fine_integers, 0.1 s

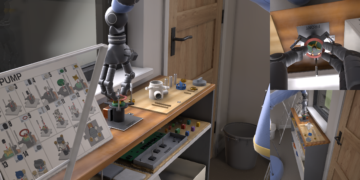R 641 209 974, 0 -1 -100, 14 99 -1, 35, tips 0 -29 176, 15 28 178, -15 29 178. Camera -175 1274 1427, 54 -78 -32, -82 -57 0
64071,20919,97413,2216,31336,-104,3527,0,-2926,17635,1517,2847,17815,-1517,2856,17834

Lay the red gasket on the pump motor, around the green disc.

64015,20873,96461,2220,31336,-103,2016,0,-2527,17513,1517,2533,17733,-1517,2543,17742
